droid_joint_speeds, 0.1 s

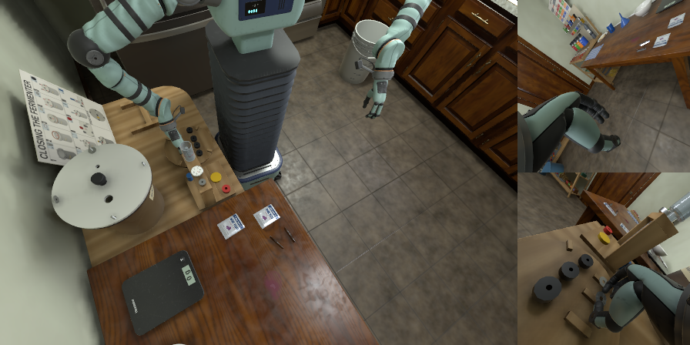R joints 29 76 -113 105 -37 -52 154, 193 -396 -16, 0 0 -100, 99 10 0, 9, tips 15 23 91, 15 53 92, 5 36 60. L joints 62 87 -87 125 50 -45 78, 411 288 223, 0 0 -100, -97 26 0, 32, tips 13 -17 104, 17 -61 105, 3 -62 105. Torso joints 354. Base. Camera 780 -352 868, -38 23 -90, 38 92 7

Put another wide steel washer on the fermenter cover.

[0.22, 0.53, 0.02, 0.56, 0.12, 0.21, -0.22, 0.93, 0.000, 0.000, 0.000, 0.000, 0.000, 0.000, 0.000, 0.000, -0.012, 0.00, 0.00, 0.00, 0.00, 0.00, 0.00, 0.00, 0.59, 0.000, 0.000, 0.000, 0.000, 0.000, 0.000, 0.000, 0.000, 0.000, 0.001, 0.000, 0.000, 0.00]
